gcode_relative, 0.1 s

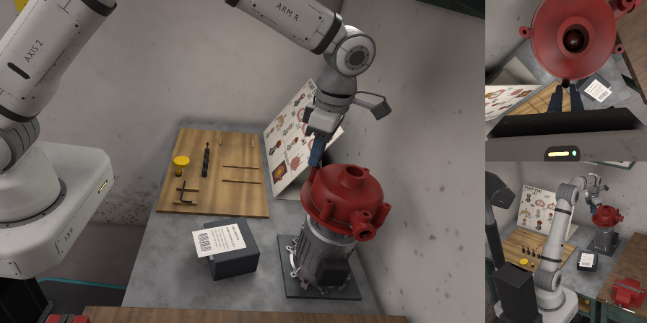R 665 100 295, 0 0 -100, -43 -90 0, 13. Base. Camera 507 -429 637, 1 82 -58, 99 7 11

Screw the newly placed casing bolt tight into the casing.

G91 G1 X-0.1 Y-1.4 Z0.1 A0.0 B0.0 C11.7 S13.2
